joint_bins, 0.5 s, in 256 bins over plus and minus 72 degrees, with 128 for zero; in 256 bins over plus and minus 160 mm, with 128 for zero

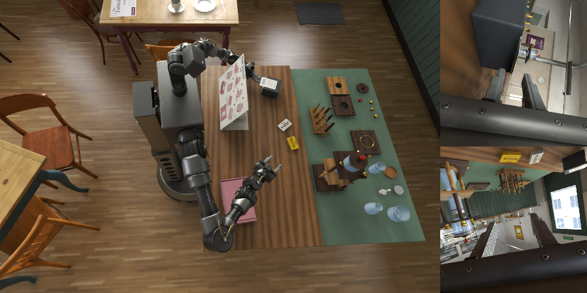R joints 20 79 -47 133 -1 -18 69, 489 -296 1042, 77 54 -34, -57 82 0, 56. L joints 32 49 -58 54 -4 61 -42, 589 376 857, 55 -84 -3, 2 -3 100, 30. Torso joints 785. Base. Camera 84 -645 2249, 10 37 -92, 99 -16 4

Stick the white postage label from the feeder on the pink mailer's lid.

128 128 128 128 128 128 128 131 132 124 125 122 127 130 128 0 128 128 128 128
